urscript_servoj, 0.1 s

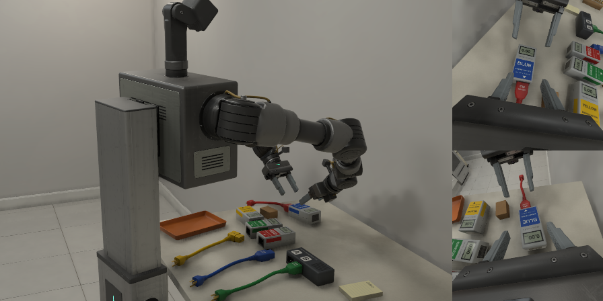R joints 78 9 -126 56 -3 30 -104, 634 26 96, 4 76 -65, 100 -6 0, 77. L joints 79 24 -127 53 -6 50 -120, 635 149 96, -4 -76 -64, -100 6 0, 56. Torso joints 845. Base. Camera -782 -1337 809, 58 77 -26, 80 -60 0
servoj([1.3671, 0.1514, -2.1983, 0.9845, -0.0551, 0.5289, -1.8159]) # right
rq_move(77) # right
servoj([1.3728, 0.4114, -2.2134, 0.9331, -0.1106, 0.8671, -2.0902]) # left
rq_move(126) # left
set_torso([0.845])
set_base([0.000, 0.000, 0.0000])

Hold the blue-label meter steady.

servoj([1.3662, 0.1504, -2.1984, 0.9809, -0.0551, 0.5302, -1.8158]) # right
servoj([1.3717, 0.4102, -2.2130, 0.9293, -0.1102, 0.8687, -2.0900]) # left
